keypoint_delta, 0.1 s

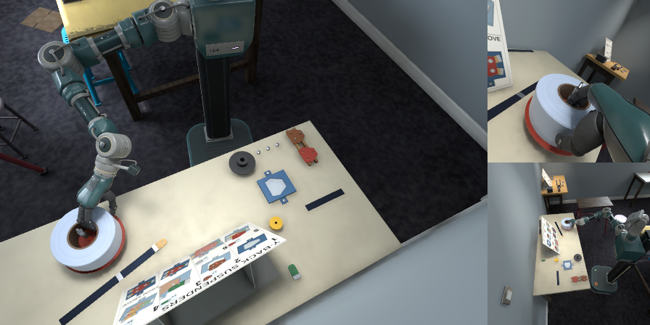R -383 866 299, 2 93 -38, -59 -30 -75, 50, tips 15 18 124, 23 83 126, 7 82 126, -10 43 56, -22 42 51. Base. Camera 954, 3 87 50, 100 -4 0

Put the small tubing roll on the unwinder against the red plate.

R501502501502502503497499496t500498500i500502500m500502500r500500500l500500500 B500500500
